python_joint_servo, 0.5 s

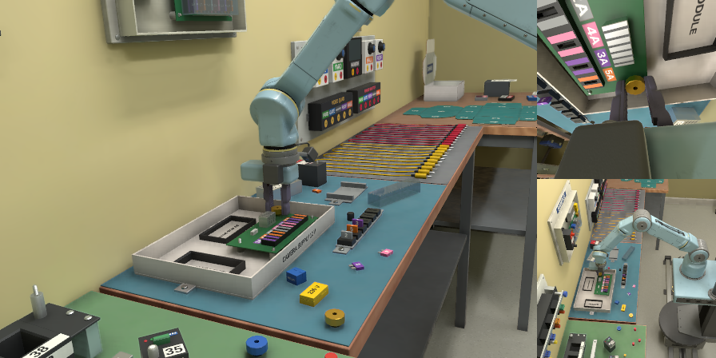R joints -3 53 5 87 -18 47 -93, 644 58 32, 0 0 -100, 100 1 0, 23. Torso joints 521. Base. Camera 230 855 342, 47 -84 -27, -88 -47 -6
arm.servo_j([-0.050, 0.919, 0.081, 1.514, -0.318, 0.826, -1.619])
arm.gripper.move(0.023)
torso.move(0.521)
base.move(0.000, 0.000, 0.000)

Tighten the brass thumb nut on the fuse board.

arm.servo_j([-0.176, 0.928, -0.103, 1.495, -0.099, 0.842, -1.086])
arm.gripper.move(0.019)
